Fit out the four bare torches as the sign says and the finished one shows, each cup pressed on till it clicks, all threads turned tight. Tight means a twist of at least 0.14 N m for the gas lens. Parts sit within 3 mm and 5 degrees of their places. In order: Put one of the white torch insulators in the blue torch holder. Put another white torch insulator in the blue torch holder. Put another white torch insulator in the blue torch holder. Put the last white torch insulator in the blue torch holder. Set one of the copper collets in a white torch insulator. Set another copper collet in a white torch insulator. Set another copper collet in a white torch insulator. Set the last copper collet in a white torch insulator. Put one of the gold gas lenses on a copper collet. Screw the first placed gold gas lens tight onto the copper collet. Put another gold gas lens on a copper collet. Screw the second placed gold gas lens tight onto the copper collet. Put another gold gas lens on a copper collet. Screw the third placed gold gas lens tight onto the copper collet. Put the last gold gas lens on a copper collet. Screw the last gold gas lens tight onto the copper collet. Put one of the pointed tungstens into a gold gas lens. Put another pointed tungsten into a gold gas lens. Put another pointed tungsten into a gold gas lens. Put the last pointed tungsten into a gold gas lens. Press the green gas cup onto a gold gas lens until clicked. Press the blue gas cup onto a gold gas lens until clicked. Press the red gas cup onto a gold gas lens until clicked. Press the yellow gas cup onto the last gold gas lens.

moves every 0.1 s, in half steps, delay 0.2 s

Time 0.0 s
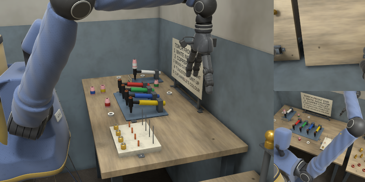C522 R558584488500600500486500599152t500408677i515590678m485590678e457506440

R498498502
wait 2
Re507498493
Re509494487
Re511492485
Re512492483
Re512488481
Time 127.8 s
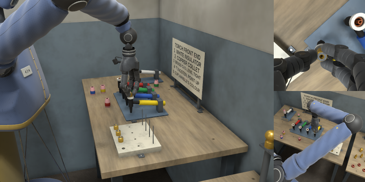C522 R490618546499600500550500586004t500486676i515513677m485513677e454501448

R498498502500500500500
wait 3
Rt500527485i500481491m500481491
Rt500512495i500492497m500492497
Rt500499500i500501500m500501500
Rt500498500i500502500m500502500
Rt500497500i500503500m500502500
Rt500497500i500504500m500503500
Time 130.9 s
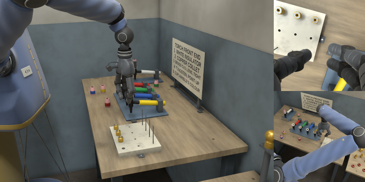C522 R487613515499600501451499587028t500475676i515525678m485525678e434496424

R493518443500434500500e472518457
R491520443500434500500e471518459
R491522443500432500500e471518461
R493524443498432500500e473520462
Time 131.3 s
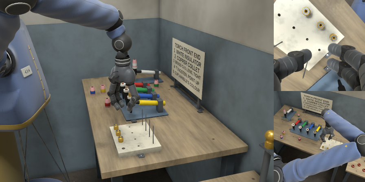C522 R485617502500600501415499553028t500475676i515525678m485525678e428499415

R493526445498438498500e473524462
R492528447500446498500e473524462
R494526457500464500500e481524468
R495524469e490522479
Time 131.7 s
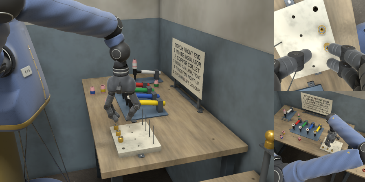C522 R484624488500600501400500502028t500475676i515525678m485525678e420504405

R497516486e497516488
hold
hold
hold
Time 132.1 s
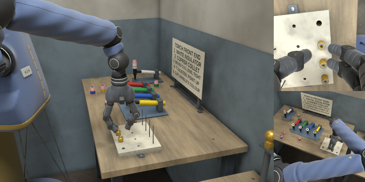C522 R483629482500600501400500491028t500475676i515525678m485525678e418507402

R498512500
R496526500
R498536502498498500500e517540487
R498538502t500503500i500496500m500496500e519554484
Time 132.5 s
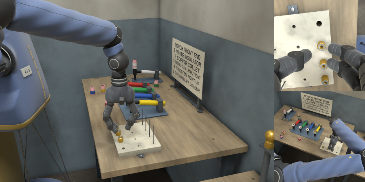C522 R483631482500600501400500491028t500475676i515525678m485525678e419508402

R498536502t500504500i500495500m500495500e515546485
R498526502t500504500i500495500m500495500e509526491
R498510504t500504500i500495500m500495500
Rt500504500i500495500m500495500
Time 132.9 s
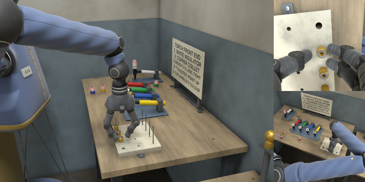C522 R483638482500600500400500490023t500477676i515522678m485522678e423516400

R498498502t500504500i500495500m500495500
Rt500504500i500495500m500495500
Rt500504501i500499500m500495500
Rt500501499i500498499m500498499
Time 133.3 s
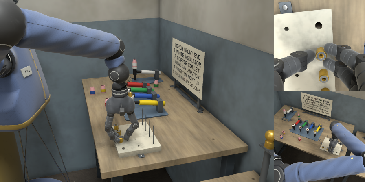C522 R483640482500600500400500490013t500481676i515517678m485517678e423516400

Rt500506497i500493497m500494497
Rt500509495i500491496m500492496
Rt500509496i500492497m500493497
Rt500509497m500493498
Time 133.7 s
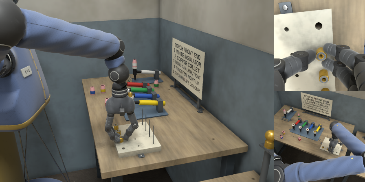C522 R483640482500600500400500490009t500483676i515515678m485515678e423517400

hold
Ri500492498
R498494502t500509496i500492497m500493497
R498480502t500510496i500491497m500492497
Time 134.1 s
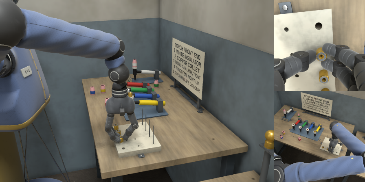C522 R483640482500600500400500490008t500484676i515515678m485514678e423517400

R498464502
R499454506
R499452512500498500500t500511496i500490497m500491497
R499454530500484500500e502472518
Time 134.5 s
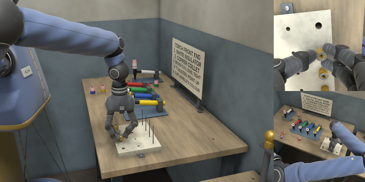C522 R483636482500600500400500490008t500484676i515514678m485514678e421514400

R500456552500466500500t500512495i500489496m500490496e515466531
R498458566500448500500t500513495e523464540
R498464568500434500500e524466542
R498466568500428500500e524468542
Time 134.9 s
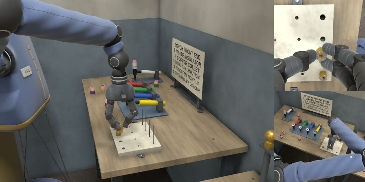C522 R483626490500600500404500473007t500484676i515514678m485514678e424507407

R498466568502428500500e524470546
R498468568502428500500e522470546
R498468570500428500500e522470546
R498470572500428500500e524472548
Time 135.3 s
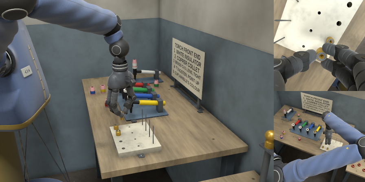C522 R483620504500600500430500428007t500484676i515514678m485514678e429498417

R498470570502428500500e520472550
R498472570502430500500
R498472570502430500500
R498472572500428500500
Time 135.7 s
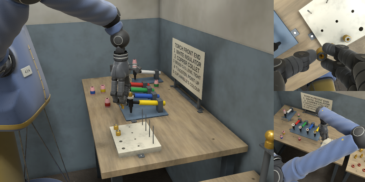C522 R483614519500600500477500403007t500485676i515514678m485514678e434491429

R498474572500428500500e517472558
R500474572502428500500e513470559
R500474572502428500500
R498476572500428500500
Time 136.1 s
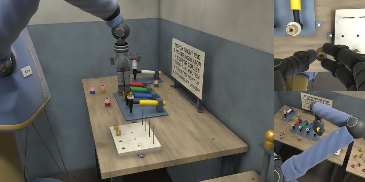C522 R483609534500600500529500404007t500485676i515514678m485514678e438484443

R498480572500428500500
R500480574502428500500e511478561
R498482574502430500500e509478563
R497486576502438500500e510484565
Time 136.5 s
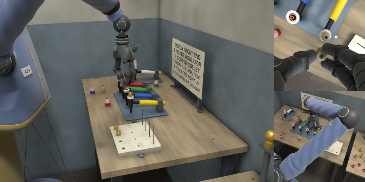C522 R484605547500600500570500428007t500485676i515514678m485514678e441480453

R498494574500450500500
R499506558500472500500
R499516540502490500500
R496512518
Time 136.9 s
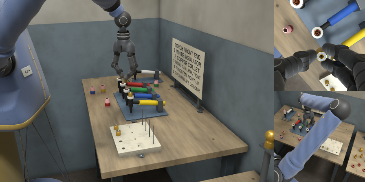C522 R484602565500600500595500469007t500485676i515514678m485514678e444476471

R497502506
hold
hold
hold
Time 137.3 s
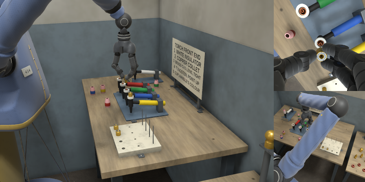C522 R484605568500600500596501471007t500485676i515514678m485514678e445477472

hold
R498516502500500496500
R496532504499500492500
R496540504
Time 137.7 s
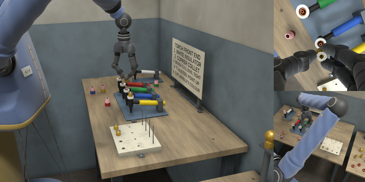C522 R484605568500600501596500471007t500485676i515514678m485514678e445477472

R497536506500500496500
R498532504
R496526502
R496518500
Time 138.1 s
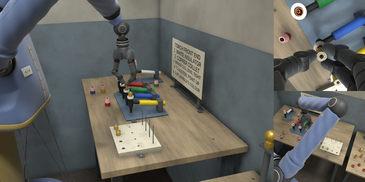C522 R484614569504600501596497471007t500485676i515514678m485514678e449480473

R498512502
hold
hold
hold
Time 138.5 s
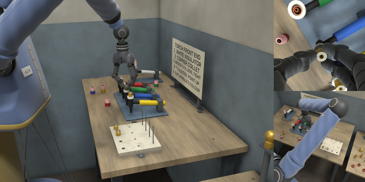C522 R484618569504600501596496471007t500485676i515514678m485514678e451483473

hold
hold
hold
R500498502500512504500e504502504
R502496502499528508500
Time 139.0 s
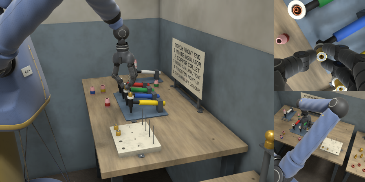C522 R484618569504600501596496471007t500485676i515514678m485514678e451483473

R502494504499556506500
R502494504500584502500
R502494504500598500500
R502494504500602500500e515524489
